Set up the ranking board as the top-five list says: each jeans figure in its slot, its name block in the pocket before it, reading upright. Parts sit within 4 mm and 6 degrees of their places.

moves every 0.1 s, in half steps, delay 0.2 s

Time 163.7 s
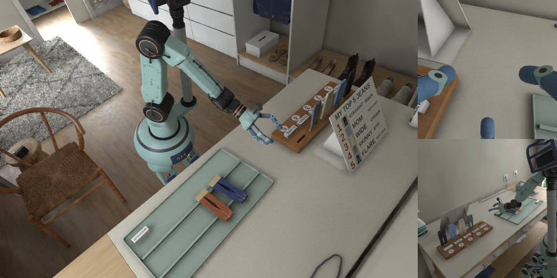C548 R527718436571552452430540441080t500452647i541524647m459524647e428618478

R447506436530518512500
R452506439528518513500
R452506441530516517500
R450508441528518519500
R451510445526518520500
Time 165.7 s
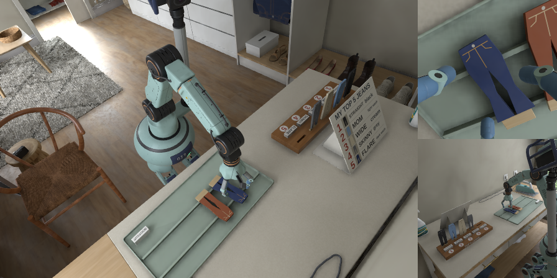C548 R486734395497600496401498515080t500452647i541524647m459524647e440629456

R502514499504498499500
R502526499505498496500
R502532499507498494500
R500534500505498495500
R500530500
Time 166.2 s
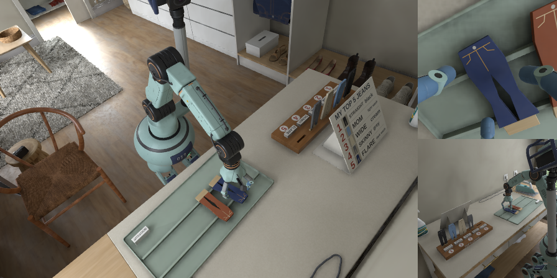C548 R486738395499600500401499514080t500452647i541524647m459524647e441631454

R500522500
R500514500
hold
R500502500
Rt500506500i495497500m505497500
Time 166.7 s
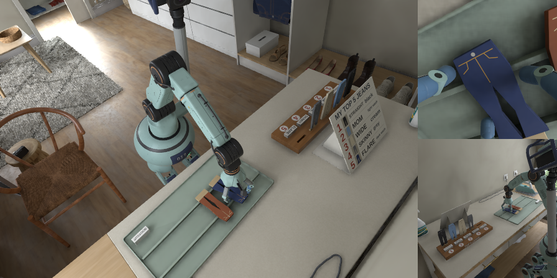C548 R487744395501600501401501513080t500452647i541524647m459524647e442633451

Rt500512500i490494500m510494500
Rt500512500i490494500m510494500
Rt500513500i490494500m511494500
Rt500502499i498498499m502500499
Rt500504498i492493498m504499498
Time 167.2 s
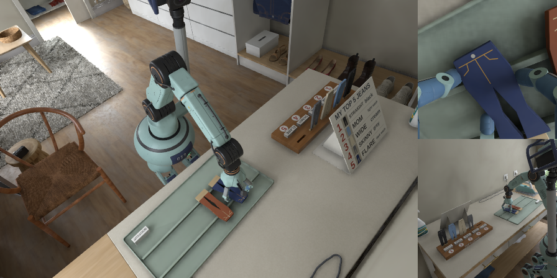C548 R487744395501600501401501513064t500461647i536522647m466519647e442633451

Rt500506497i488490496m506498497
R500494500i489491497m506499498
R500486500i491492497
R500474500i491492498m505501500
R500462500
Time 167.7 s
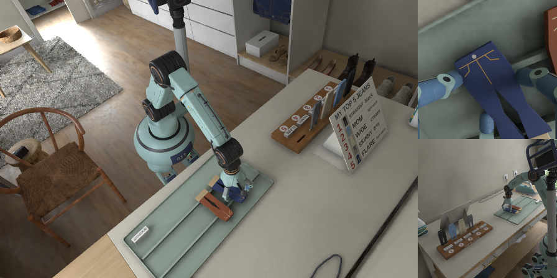C548 R487744395501600501401501513061t500463646i536522647m468517646e442633451

R500452500
R500452500
R500468500
Ri491491498m505501499
hold
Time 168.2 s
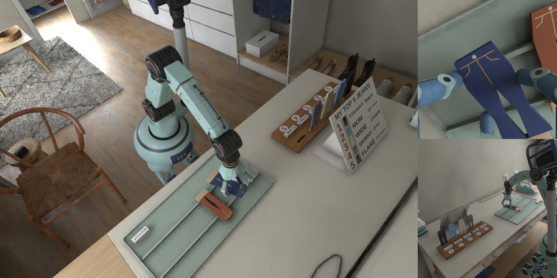C548 R487733395501600501401501514061t500463646i537522647m469518646e439630455

hold
R505490505499500496500
R513480509496500493500
R519470517490498486500i490491497m504502499
R527468524486498479500
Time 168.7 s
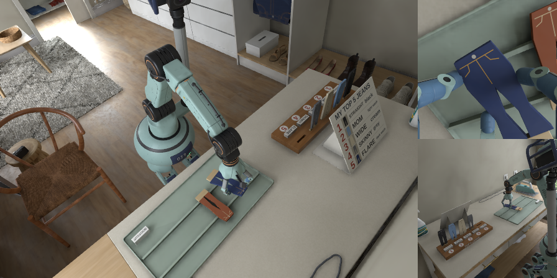C548 R488731396503600500401503514061t500463646i537522647m470518646e439629456

R535468530482500472500
R538470533481500470500
R541470534481500468500
R543472536481500468500
R546474537481500470500
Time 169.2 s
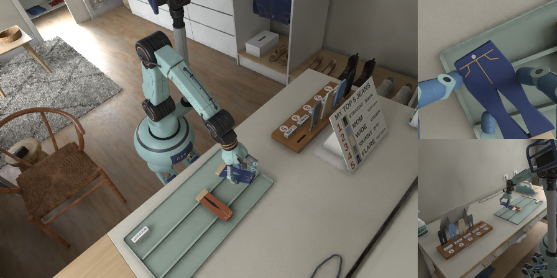C548 R497723403526596485404527510062t500463646i538522647m470519646e431622467

R549474540481500470500
R551476542481500468500
R556476543481500468500
R558476544481500470500
R562474545481500468500
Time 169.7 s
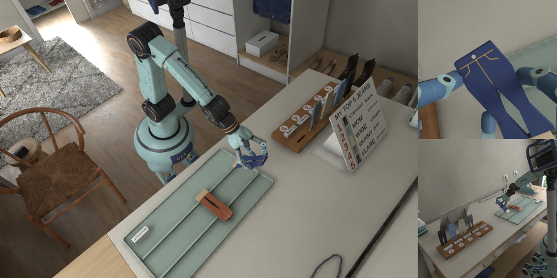C548 R511716413552580469417555503062t500463646i538522647m470519646e423618477

R565474546481502468500
R570474549481504470500
R572476550479504470500
R574478550479506470500
R577484551478508473500
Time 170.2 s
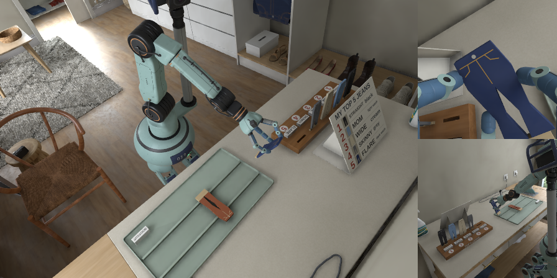C548 R529708425570555455435576492062t500463646i538522647m470519646e424617479

R575490554476510473500
R574500558475512476500
R573508561475514478500
R570518564474516480500
R563524563474516482500
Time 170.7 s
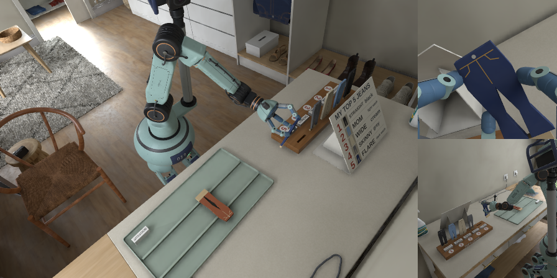C548 R550705440575526439454586479062t500463646i538522647m470519646e443623478

R551528556477514486500
R543528548482510488500
R528522532
R515514517497502497500
R508506506498500499500
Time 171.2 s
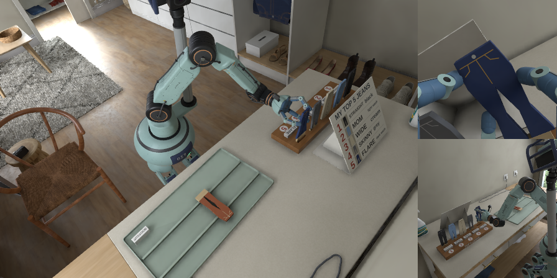C548 R565711455568503427462587468062t500463646i538522647m470519646e470639487

hold
hold
hold
R498500501
R497504503501500498500
R497506505
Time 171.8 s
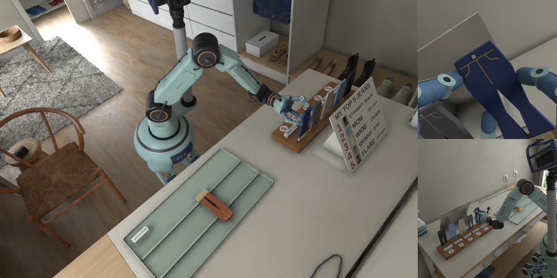C548 R566712456568502427462587467062t500463646i538522647m470519646e473642489

R495508505501502496500
R495508504
R499510502
R500512500
R500512500
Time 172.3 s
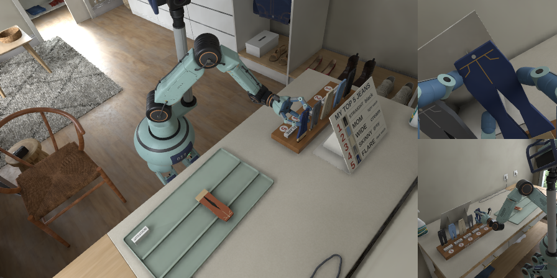C548 R565714457568501426464588468062t500463646i538522647m470519646e474643490

R500512500
R500510500
R500510500
R500512500
R500512500
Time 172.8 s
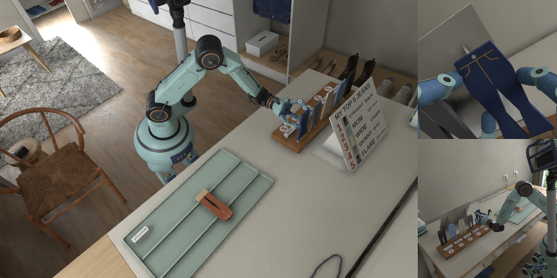C548 R565717457568501426464588468062t500463646i538522647m470519646e476645490

hold
Rt500505499i489492497m503500500
hold
hold
R498502501500490500500t500503500i491493499m501501500
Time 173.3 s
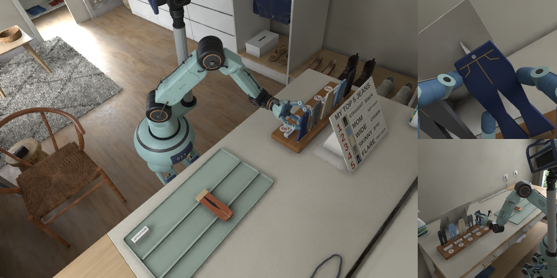C548 R565719457568501426464588468062t500463646i538522646m470519646e477647490

R496502499500482500500t500502500i493494499m500501500
R498502499t500501500i494495499m499501500
R500502500500496500500i496497500
Rt500501500i498499500m501500500
Rt500500499i501501500m500501500
